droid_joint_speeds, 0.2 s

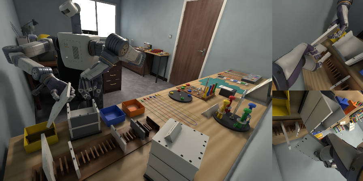R joints 83 -4 -96 72 70 -12 -107, 591 312 1006, 73 68 5, -52 60 -61, 5, tips 13 36 124, 21 57 126, 4 56 126, -12 68 122, -28 71 109. L joints 80 72 -60 79 103 -78 -43, 572 465 1062, 9 7 -99, -68 73 -1, 17, tips 15 -31 125, 23 -63 125, 6 -63 126, -10 -40 66, -21 -39 59. Torso joints 660. Base. Camera 956 738 1314, -87 -21 -44, -27 96 8

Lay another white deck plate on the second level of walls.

[-0.10, -0.12, 0.15, 0.18, -0.99, -0.68, 0.34, 1.00, 0.002, 0.013, -0.003, 0.000, 0.000, 0.000, 0.000, 0.000, 0.000, 0.000, 0.000, 0.000, 0.000, 0.000, 0.000, -0.35, 0.35, -0.01, -0.12, 0.26, 0.18, -0.38, 0.83, 0.000, 0.000, 0.000, 0.000, 0.000, 0.000, 0.000, 0.000, 0.000, 0.000, 0.000, 0.000, 0.000, 0.000, 0.000, -0.001, 0.000, 0.000, 0.00]
